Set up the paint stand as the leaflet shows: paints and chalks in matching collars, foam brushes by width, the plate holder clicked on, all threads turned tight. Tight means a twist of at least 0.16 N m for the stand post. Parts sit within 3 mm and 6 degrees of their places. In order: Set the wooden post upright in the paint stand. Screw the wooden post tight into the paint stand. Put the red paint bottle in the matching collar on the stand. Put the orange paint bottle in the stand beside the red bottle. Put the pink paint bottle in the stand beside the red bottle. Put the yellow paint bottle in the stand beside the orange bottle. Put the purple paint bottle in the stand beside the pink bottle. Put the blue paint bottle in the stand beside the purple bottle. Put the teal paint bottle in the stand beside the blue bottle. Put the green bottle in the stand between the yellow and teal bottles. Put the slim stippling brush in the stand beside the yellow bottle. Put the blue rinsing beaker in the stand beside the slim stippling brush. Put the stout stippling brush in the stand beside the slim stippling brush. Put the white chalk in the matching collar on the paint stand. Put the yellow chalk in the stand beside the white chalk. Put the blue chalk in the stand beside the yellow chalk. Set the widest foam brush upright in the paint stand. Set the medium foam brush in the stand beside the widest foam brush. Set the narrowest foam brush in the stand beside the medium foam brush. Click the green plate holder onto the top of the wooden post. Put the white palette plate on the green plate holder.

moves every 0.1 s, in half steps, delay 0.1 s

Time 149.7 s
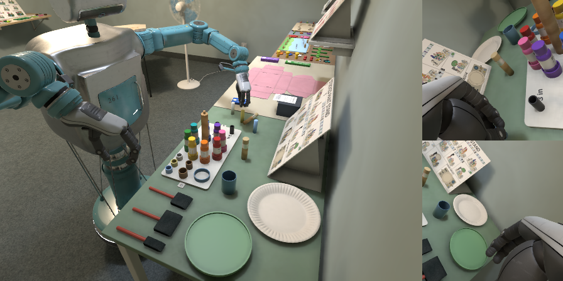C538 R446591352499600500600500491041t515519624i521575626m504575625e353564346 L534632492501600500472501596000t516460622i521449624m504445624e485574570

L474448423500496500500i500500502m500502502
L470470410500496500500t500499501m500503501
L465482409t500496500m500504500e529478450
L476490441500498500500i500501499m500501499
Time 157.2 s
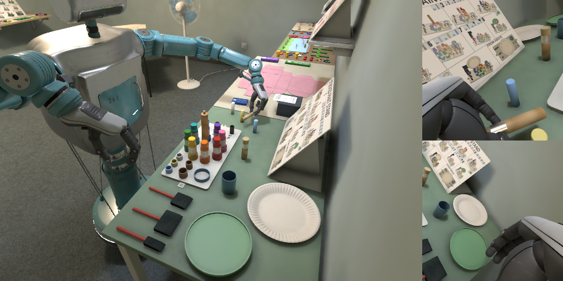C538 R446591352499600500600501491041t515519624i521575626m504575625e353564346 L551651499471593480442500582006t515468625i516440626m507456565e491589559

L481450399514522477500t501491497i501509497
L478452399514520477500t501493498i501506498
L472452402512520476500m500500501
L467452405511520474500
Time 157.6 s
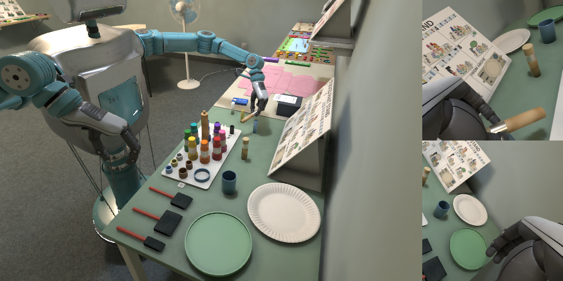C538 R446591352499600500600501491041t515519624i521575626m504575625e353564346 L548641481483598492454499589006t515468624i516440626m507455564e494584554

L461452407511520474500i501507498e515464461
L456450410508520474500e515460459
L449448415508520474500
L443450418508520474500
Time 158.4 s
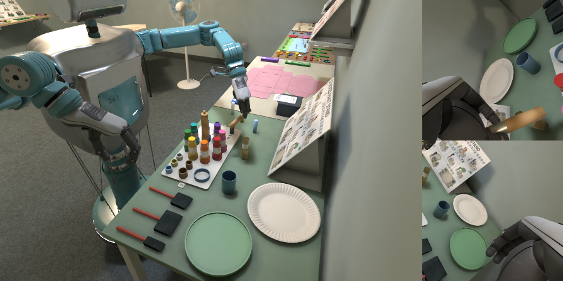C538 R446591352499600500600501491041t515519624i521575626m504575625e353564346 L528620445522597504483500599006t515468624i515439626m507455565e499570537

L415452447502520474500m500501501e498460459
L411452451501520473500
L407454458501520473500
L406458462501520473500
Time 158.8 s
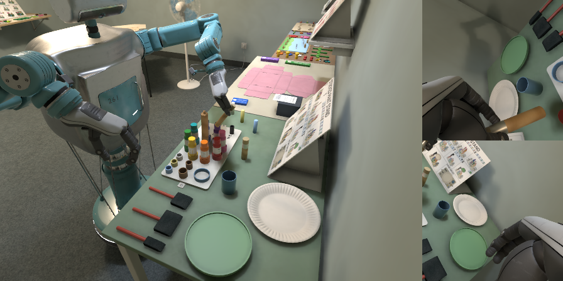C538 R446591352499600500600501491041t515519624i521575626m504575625e353564346 L511609433542591501498500600006t515468624i515439626m507456565e498561528

L403462465498520473500
L402472470497522475500
L403500474497522475500
L412536476495520473500e490502435
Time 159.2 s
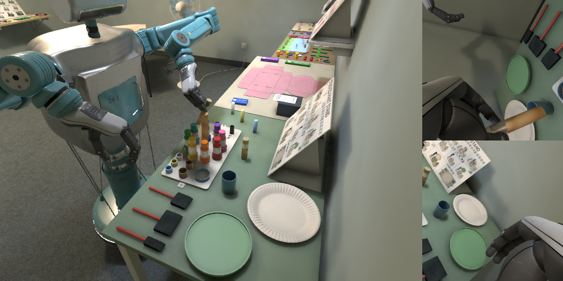C538 R446591352499600500600501491041t515519624i521575626m504575625e353564346 L491601425559580492513500599006t515468624i515439626m507456565e497554518

L436572483495520473500
L462596491494520475500t501492498i501508498
L482608499491520475500t501493498i501507498
L492610503491520475500e507584484
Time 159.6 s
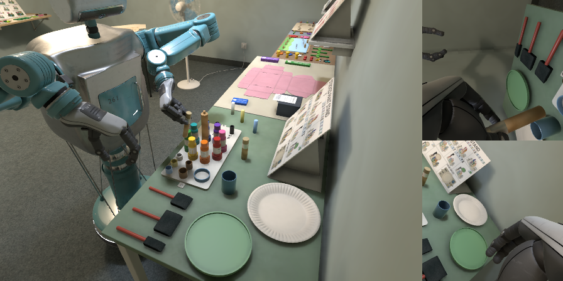C538 R446591352499600500600501491041t515519624i521575626m504575625e353564346 L476617421573565478529500596005t515468624i515439626m507456565e497566506

L494596503492518476500t501492498i501508498e504576493
L497578503493516482500e500564497
L499556501494510489500t501493498i501507498m500499499
L500534500
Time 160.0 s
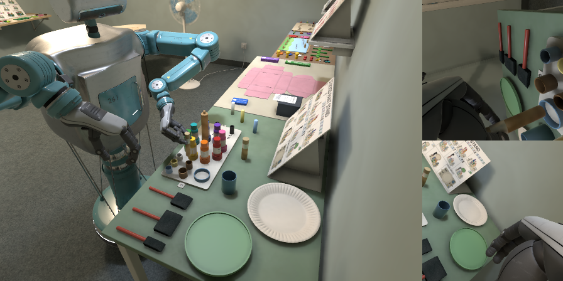C538 R446591352499600500600501491041t515519624i521575626m504575625e353564346 L476634421578553466540500592005t516468624i515439626m507456565e497577504

L500516500500502497500
Lm500500501
L500500500
hold
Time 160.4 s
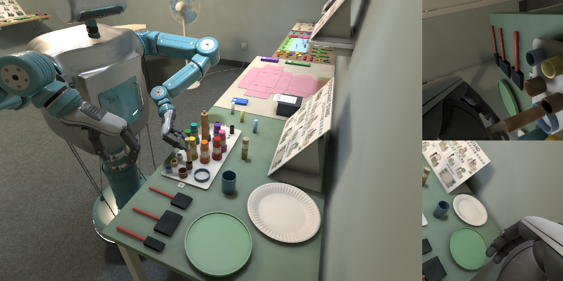C538 R446591352499600500600500491041t515519624i521575626m504575625e353564346 L476638421579550464542500591006t516468624i515439626m507455565e497581504

hold
L497502500503500503500
L496506502
L497526500
L500544500501500501500
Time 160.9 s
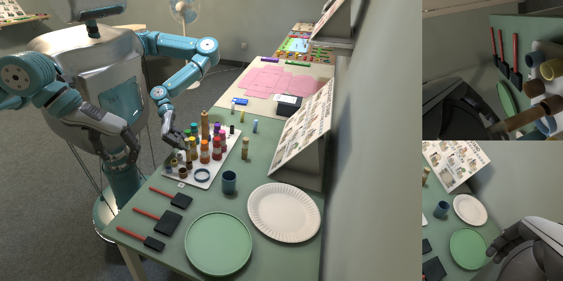C538 R446591352499600500600500491041t515519624i521575626m504575625e353564346 L475640421578551464542499591006t516468624i515439626m507455565e497581504

L500542500
L499528501e496516496
L500512500
hold
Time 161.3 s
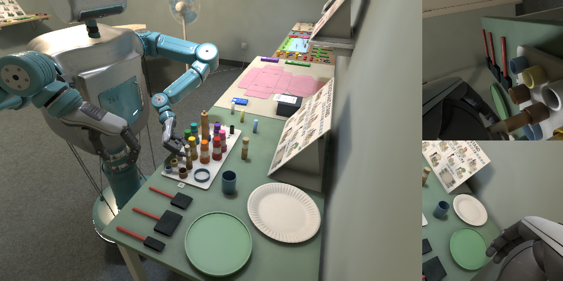C538 R446591352499600500600500491041t515519624i521575626m504575625e353564346 L475647421578552464542499591006t516468624i515439626m507455565e496587504

hold
hold
R501498501t500495500i500505500m500505500 L499500501t500497499i501504499
R507496504t500489500i500511500m500511500 L497498503t499500500i500501500
R517506511500498500500t500487500i500512500m500513500 L494494503t500501500i500499500
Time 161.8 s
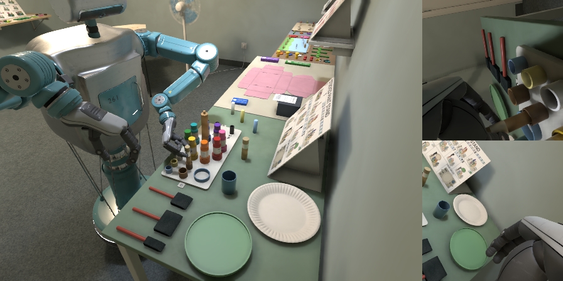C538 R446591352499600500600501491043t515518624i521576626m504576625e353564346 L475647421578552464542499591006t516468624i516439626m507455565e496587503

R527518518500496500500 L490486504500498500500t500501500i499498500
R542530526500494500500 L483470506500496503500t500502500i499498500
R550540531500492500500 L479452508502492507500t500503500i499497500
R555542536500492500500 L482426507505486513500i500496500m500500501e500450486
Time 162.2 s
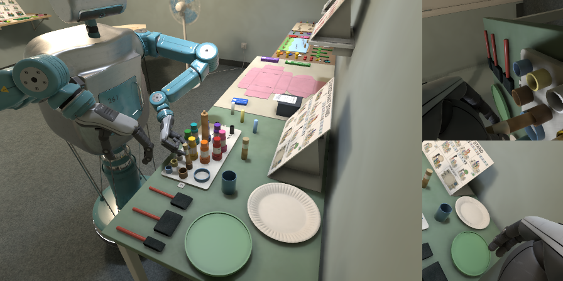C538 R453595357499600500600501494067t515505624i521588626m504588625e361562345 L472643422578553466540500592010t515471624i515437626m507455565e496584503

R555542536501492499500 L487404507507478518500t500501500m500502503e500430486
R553544534500492497500 L497396514508474521500i500499500m500501505e500426500
R553544534499490499500 L510398524506474522500m499499504e505432524
R555542536500492500500 L532412539506474522500m499499504e510444551
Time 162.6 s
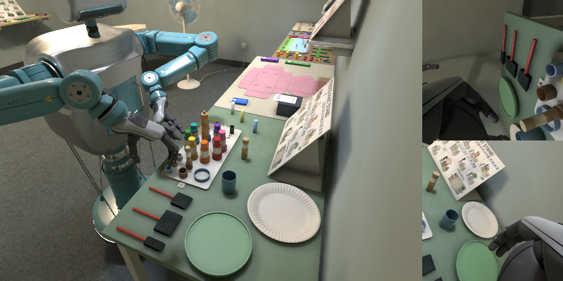C538 R463603363499600500600501500068t515505624i521588626m504588625e370561345 L470626425575563479528499596012t515472624i515434626m507457569e496573502

R557544536500492500500 L552430553505474524500e512454578
R555544536500492497500 L566450561503474523500m500500502e513470599
R555542536500492497500 L572466566500474523500m500500502e508484607
R555542536500492500500 L575476572500474523500
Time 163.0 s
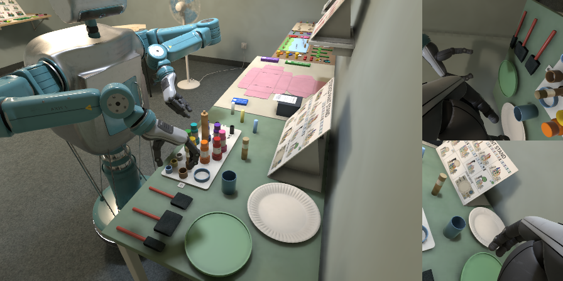C538 R475613371499600500600501506068t515505624i521588626m504588625e383562346 L480610436565576495509499600013t515472624i515434626m506456572e499563517

R556544534500492500500 L575478575500474523500
R556542534500492497500e561512520 L571476576499474524500i500500499
R553542534500492497500e557514521 L565478579498474523500
R553542534500492500500e559516526 L563478585496474521500
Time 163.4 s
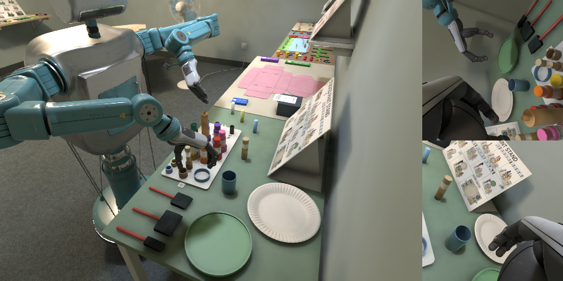C538 R489623379500600500599500513068t515505624i521588626m504588625e399565351 L497605454549587506488500599012t515472624i515434625m506456574e496563546

R555544536500492500500e559520528 L560478588495474523500
R555544536500492500500e560522533 L556476589495474523500
R555542536500492497500 L550476592495474523500m500501500
R554542533500492497500 L544476595493474521500
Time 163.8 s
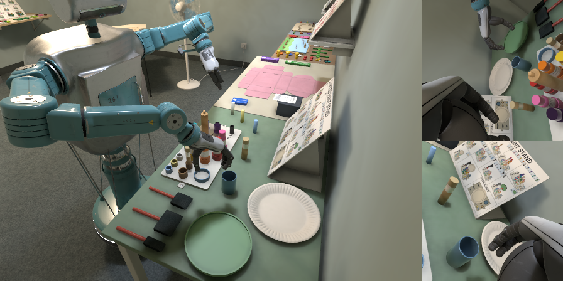C538 R499632386499600500598501518068t515505624i521588626m504588625e409569356 L507601471534594510471500596012t515472624i515434625m506456574e490565561

R553542531499492499500 L540478597491474521500
R546538530500492500500 L536478598489474520500
R536532523 L533478601489474520500
R521524512500498497500 L526480603489474520500
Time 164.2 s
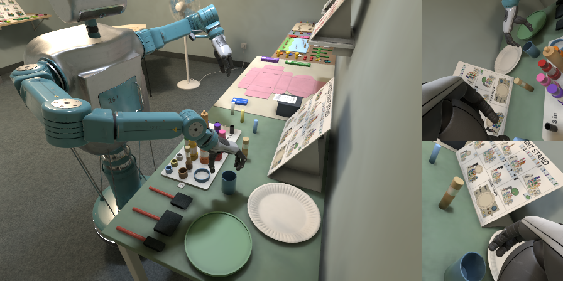C538 R510640393499600500597501524068t515505624i521588626m504588625e421576364 L516596492517598508454500589012t515472624i515434625m506457574e480569577

R510518504499498499500 L523480600490474519500
R503512503 L519484582492478514500
L514488558493484510500
L506494531
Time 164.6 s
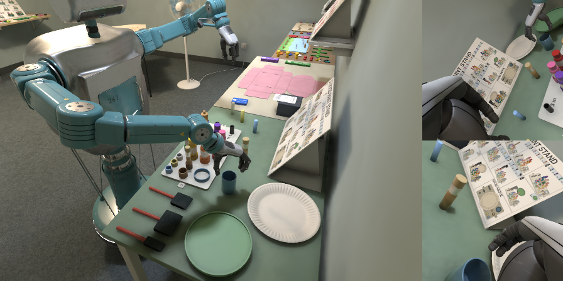C538 R513645395500600500597500526068t515505624i521588626m504588625e424579367 L521592513501600501437500578012t515472624i515434625m506457574e468572587

L502498510499498501500
hold
hold
hold
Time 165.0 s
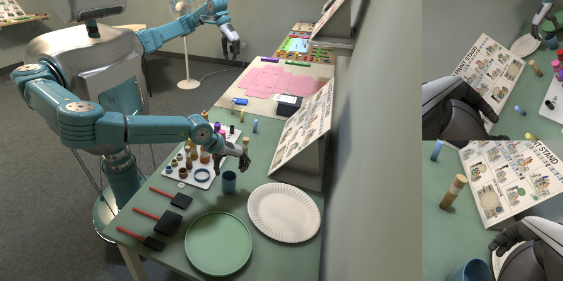C538 R513645395500600500597500526068t515505624i521588626m504588625e423579367 L521591516500600500436500577012t515472624i515434625m506457574e467572588

hold
R499500499
hold
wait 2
R500514503t500505500i500497500m500495500
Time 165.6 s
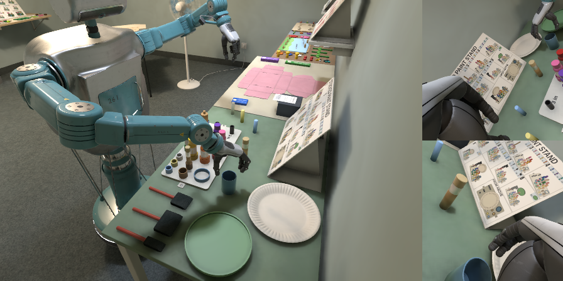C538 R513645395500600500597500526068t515505624i521588626m504588625e423579367 L521591516500600500436500577012t515472624i515434625m506457574e467572588

R502530504501498499500
R501540501t500505500m500495500
R501540499t500504500i500497500m500495500
R500532500t500504500m500495500e504512507
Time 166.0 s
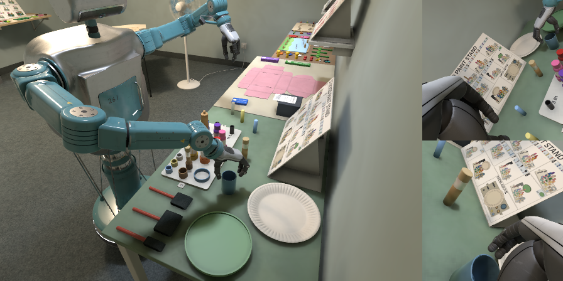C538 R513651395500600500596500527059t515510624i521585626m504583625e424582367 L521591516500600500436500577012t515472624i515434625m506457574e467572588

R500522500t500504500i500496500m500495500
R500510500t500504500i500496500m500495500
Rt500504500i500496500m500495500
Rt500499500i500495500m500498500
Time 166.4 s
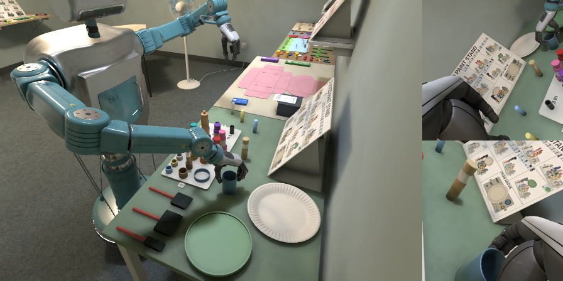C538 R513655395500600500596499527049t515514625i521580626m504577626e424585368 L521591516500600500436500577012t515472624i515434625m506457574e467572588

Ri500494500m499500500
Ri500494500
R500494500i500497500
R500482500t500506499i500497499m500498499
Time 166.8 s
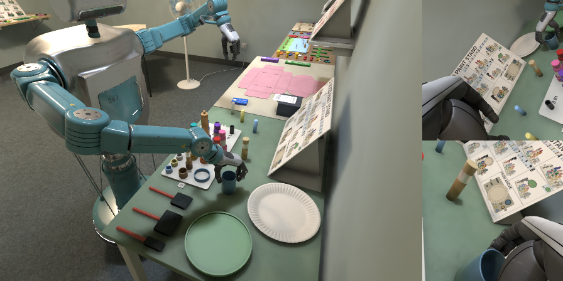C538 R513655395500600500596500527049t515512625i521575626m504577626e424584368 L521591516500600500436500577012t515472624i515434625m506457574e467572588

R500464500500504500500t501512499i500495499m501496499
R493450504500508500500t501515498i500492498m501495499
R466450518500510500500
R438458532500512500500t501514498i499490498m500494499
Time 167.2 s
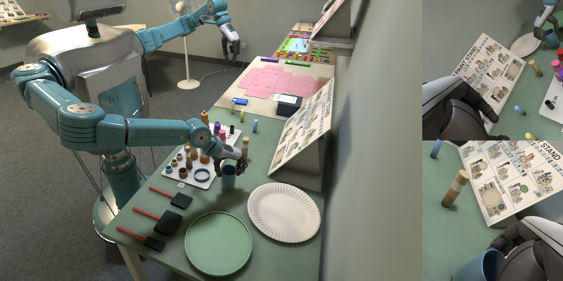C538 R510646397501600500598499522045t515515624i522574625m504575625e422578365 L521591516500600500436500577012t515472624i515434625m506457574e467572588

R420474543501514501500e463454467
R415488549501514501500
R425500544501512501500
R441506535501510501500
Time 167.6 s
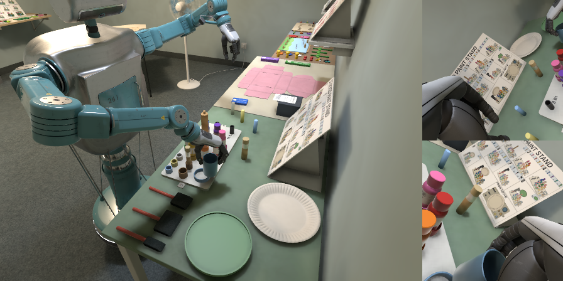C538 R494642406501600500599499512045t515515624i521574625m504575625e415572359 L521591516500600500436500577012t515472624i515434625m506457574e467572588

R466516521500506503500
R487522507
R499516501
hold
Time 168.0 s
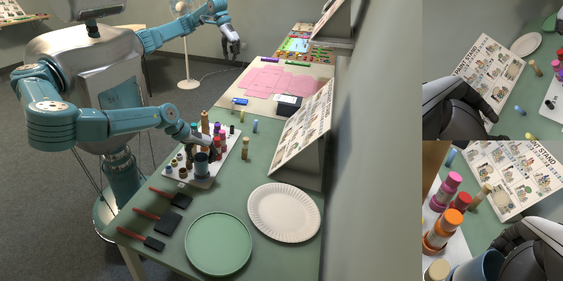C538 R489645409500600500600500510045t515515624i521574625m504575625e414574358 L521591516500600500436500577012t515472624i515434625m506457574e467572588

hold
R501504501496500499500
R501510501489500497500
R501510501489500497500
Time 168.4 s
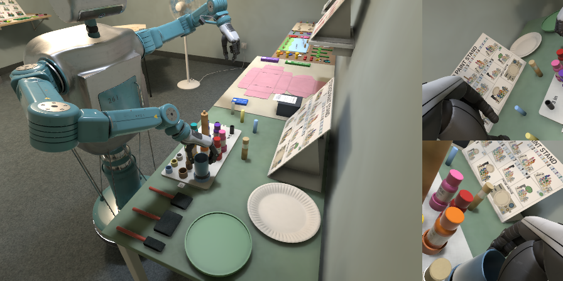C538 R490646409501600496600499510045t515515624i521574625m504575625e415575359 L521591516500600500436500577012t515472624i515434625m506457574e467572588

R501510501490500499500
R501520501493500499500
R501528501e509512505
R500526500
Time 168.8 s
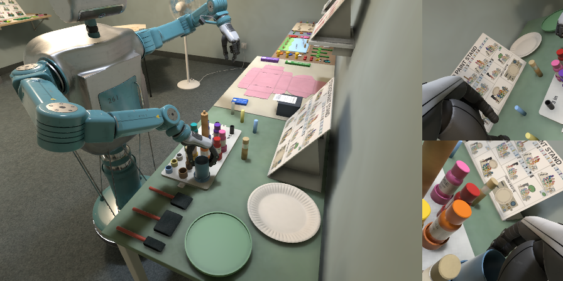C538 R490650409502600491600499510045t515515624i521574625m504575625e417576360 L521591516500600500436500577012t515472624i515434625m506457574e467572588

R500516500
R500506500
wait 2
Rt500507499i500496499m500498499
R499502499t500501500i500501500m500500501
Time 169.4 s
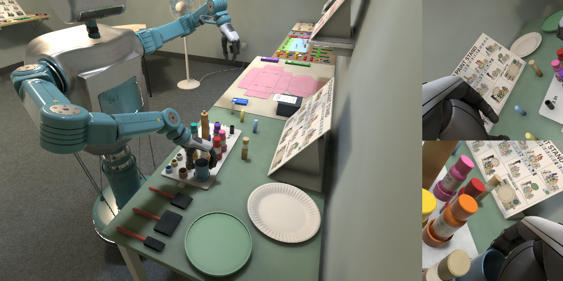C538 R490652409502600491600499510046t515514624i521574625m504575625e417577361 L521591516500600500436500577012t515472624i515434625m506457574e467573588

R499496499t500499500m500501500
R500486500t500499500i500502500m500502500
R500468500t500498500i500502500m500502499
R500450500t500497500i500503500m500503500
R507430504503502500500t500493500i500510500m500509500
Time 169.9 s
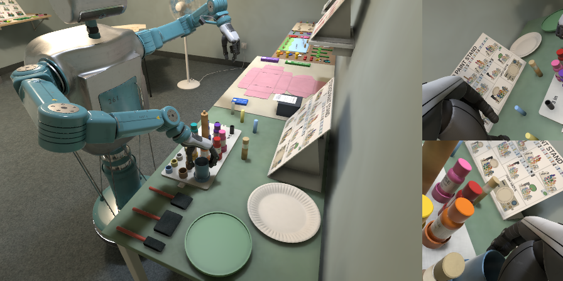C538 R490647409502600491600499510050t515512624i521577625m504577625e416574360 L521591516500600500436500577012t515472624i515434625m506457574e467573587

R519422510t500495500e503450508
R542440526504500501500t500498500m500506500e526462528
R563468541e546482547
R576490551504500501500
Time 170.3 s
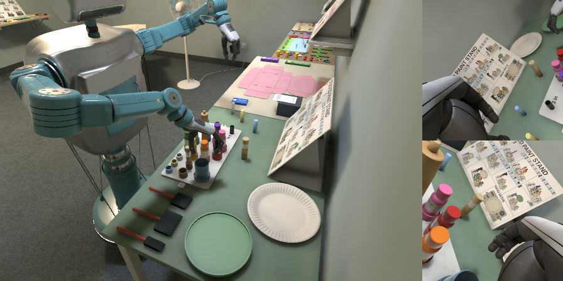C538 R494634411502600494600499509064t515507624i521586625m504585625e418567363 L521591516500600500436500577012t515472624i515434625m506457574e467572588

R580500552504500501500
R580506552503500500500
R582504553504500498500
R582504553
